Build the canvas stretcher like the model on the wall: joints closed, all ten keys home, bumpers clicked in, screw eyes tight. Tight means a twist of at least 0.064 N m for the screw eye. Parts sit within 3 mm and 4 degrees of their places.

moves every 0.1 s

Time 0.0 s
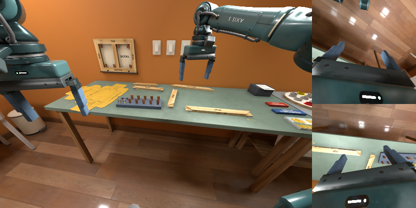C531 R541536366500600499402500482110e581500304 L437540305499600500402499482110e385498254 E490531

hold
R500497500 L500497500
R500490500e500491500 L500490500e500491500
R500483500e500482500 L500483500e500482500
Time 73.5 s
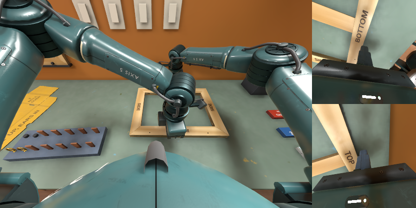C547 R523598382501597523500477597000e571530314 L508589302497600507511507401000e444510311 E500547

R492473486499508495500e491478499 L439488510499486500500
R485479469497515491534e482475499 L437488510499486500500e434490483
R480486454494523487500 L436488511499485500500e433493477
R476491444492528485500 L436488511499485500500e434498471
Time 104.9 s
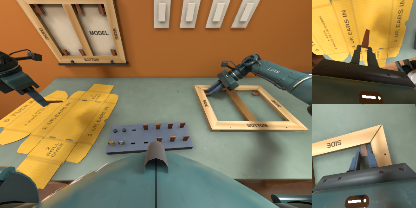C547 R576598367440580501501500600021e612545292 L392572320500600499587499450019e366529252 E500547

R498465498500501498500
R488471492499507493500e512479489
R475482484499513486513
R462492476497519480500
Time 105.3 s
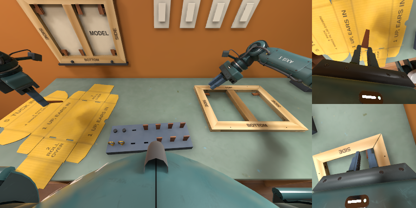C547 R571586364449586505511501599027e616537288 L392572320500600499587499450019e366529252 E500547

R455498471495524477500
R451500467493526476500
R450499464490527476500
R450498463487527477500
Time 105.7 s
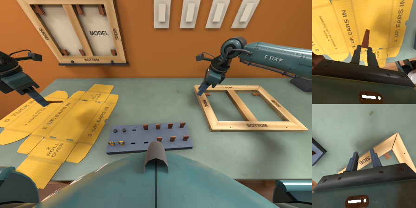C547 R551586351484598507544500590034e612528292 L392572320500600499587499450019e366529252 E500547

R449498462485527478500
R448498461483527479500e439481537
R448497460481527481500
R447496459479527483500
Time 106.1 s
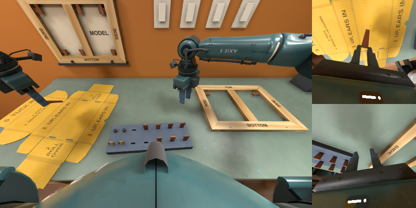C547 R532585336512599488572500570034e588520307 L392572320500600499587499450019e366529252 E500547

R445496458477527485500
R444496458476526487500
R444495459476526490500
R448495463478524493500
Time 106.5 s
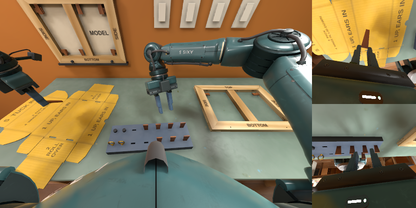C547 R510583319520584450592500538034e563525314 L392572320500600499587499450019e366529252 E500547

R455495468480520495500
R463496475483516497500
R471497481487513499500
R483498490493508500500
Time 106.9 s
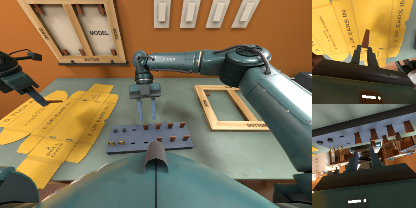C547 R490580306507565424600500509034e554532315 L392572320500600499587499450019e366529252 E500547

hold
R500500500
R501501500500500500500
hold
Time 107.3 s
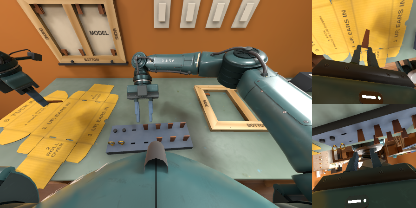C547 R489580305505563423600500507034e553533316 L392572320500600499587499450019e366529252 E500547

R500500500
hold
hold
R500509501499500500495
R500517501499501501500
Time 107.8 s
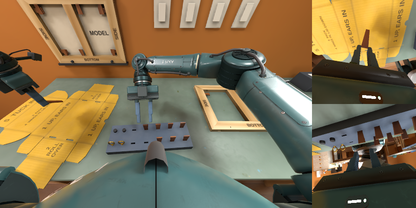C547 R489582305505562422600500507029e553534316 L392572320500600499587499450019e366529252 E500547

R500520501
R501516500
R500510500
hold
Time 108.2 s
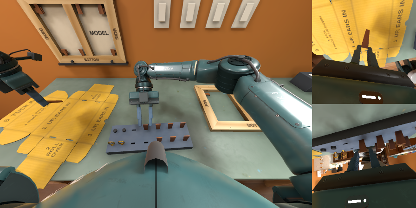C547 R489588305504562422600501506029e553538316 L392572320500600499587499450019e366529252 E500547

hold
R500500500500500500471
hold
hold
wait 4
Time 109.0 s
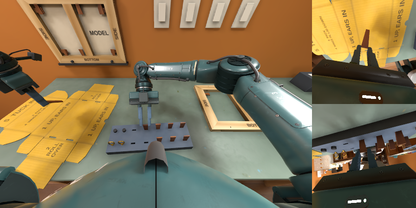C547 R489588305504562422600501506020e553538316 L392572320500600499587499450019e366529252 E500547

hold
hold
hold
R500489500
R501477500e502484500
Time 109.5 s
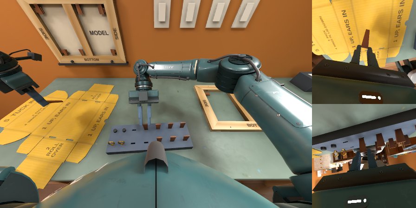C547 R489587305504562422600501506019e553537316 L392572320500600499587499450019e366529252 E500547

R502468500
R504464501501500500500
R511464503503500500500
R519468506505500500500
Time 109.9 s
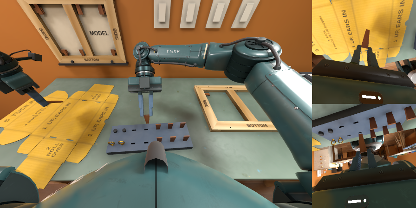C547 R492571306504565424600501506019e556528315 L392572320500600499587499450019e366529252 E500547

R534477511509500500500
R547487515514501501500
R557499518517501501500
R561507520518500501500
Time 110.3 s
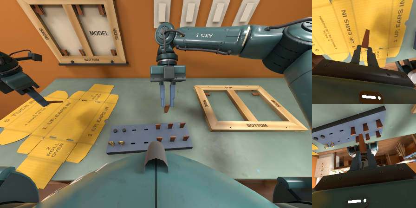C547 R509567312502577436600501505019e574520312 L392572320500600499587499450019e366529252 E500547

R562510521518500500500
R562510521518501500500
R562510520518501500500e552495470
R563510520518500500500
